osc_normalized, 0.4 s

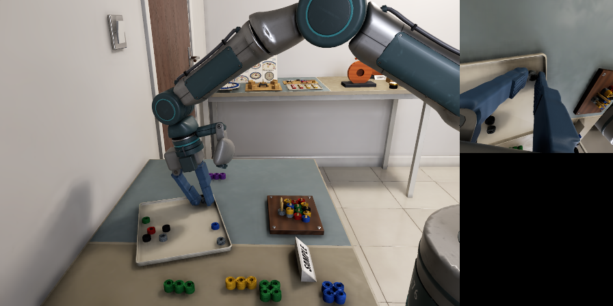R 629 -142 19, -25 0 -97, -97 -4 25, 16. Base. Camera 426 544 432, 19 -91 -38, -98 -19 -3

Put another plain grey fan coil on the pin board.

[-0.319, 0.056, 0.201, 0.000, -0.001, 0.034, 0.73, 0.000, 0.000, 0.000]
